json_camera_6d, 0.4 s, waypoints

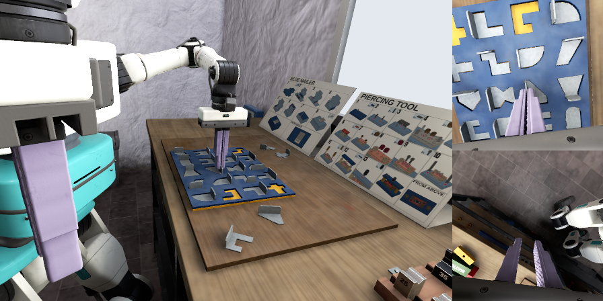R -145 85 217, -7 93 36, -70 -30 64, 24. L -19 40 744, -7 93 36, -94 6 -34, 1. Base. Camera 350, 8 -93 -36
{"right": {"position": [-0.145, 0.085, 0.217], "rotation": [-0.706, 0.208, -0.677, -0.705, -0.305, 0.641], "gripper": 0.024}, "left": {"position": [-0.019, 0.040, 0.744], "rotation": [0.342, 0.361, -0.867, -0.937, 0.064, -0.343], "gripper": 0.001}, "base": [0.000, 0.000, 0.000]}

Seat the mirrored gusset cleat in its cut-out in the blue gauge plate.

{"right": {"position": [-0.145, 0.085, 0.217], "rotation": [-0.706, 0.208, -0.677, -0.705, -0.305, 0.641], "gripper": 0.024}, "left": {"position": [-0.020, 0.041, 0.744], "rotation": [0.343, 0.360, -0.868, -0.937, 0.065, -0.343], "gripper": 0.024}, "base": [0.000, 0.000, 0.000]}
